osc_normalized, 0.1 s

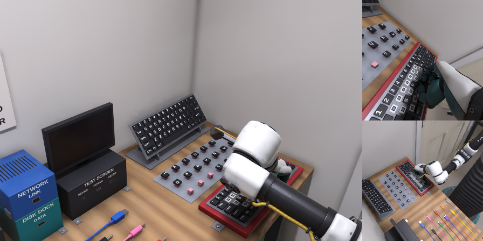R 370 -402 826, 0 0 -100, -9 -100 0, 5, tips 18 32 107, 18 59 108, 7 44 67, -10 41 59, -21 40 54. Base. Camera 202 226 1360, 47 -73 -49, -82 -56 5

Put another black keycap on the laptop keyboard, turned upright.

[0.000, 0.000, 0.000, 0.000, 0.000, 0.000, 1.00, 0.000, 0.000, 0.000, 0.000, 0.000, 0.000, 0.000, 0.000, 0.000, 0.000, 0.000, 0.000, 0.000, 0.000, 0.000, 0.000, 0.000, 0.000]
